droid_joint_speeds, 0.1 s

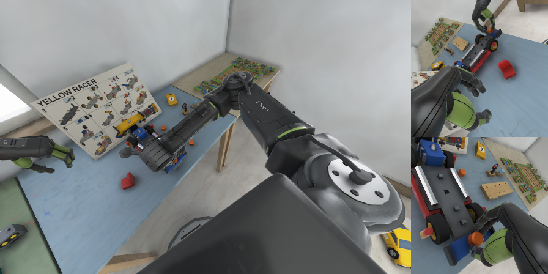R joints 85 21 -105 121 52 -105 137, 397 -76 86, 0 1 -100, 82 -58 0, 24, tips 14 27 124, 24 66 125, 6 66 125, -10 43 55, -22 42 51. L joints 84 54 -82 80 119 -77 -66, 505 252 178, 0 1 -100, -2 100 1, 33, tips 16 -23 124, 24 -70 126, 6 -71 125, -10 -41 66, -21 -39 59. Torso joints 361. Base. Camera 87 -38 583, 53 -33 -78, -53 -85 0

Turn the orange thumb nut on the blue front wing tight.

[0.23, 0.61, -0.35, 0.52, -0.83, 1.14, -1.49, 0.70, 0.000, 0.000, 0.000, 0.000, 0.000, 0.000, 0.000, 0.000, 0.000, 0.000, 0.000, 0.000, 0.000, 0.000, 0.000, 0.01, 0.00, 0.00, 0.01, 0.00, 0.00, 0.01, 0.66, 0.000, 0.000, 0.000, 0.000, 0.000, 0.000, 0.000, 0.000, 0.000, 0.000, 0.000, 0.000, 0.000, 0.000, 0.000, -0.002, 0.000, 0.000, 0.00]
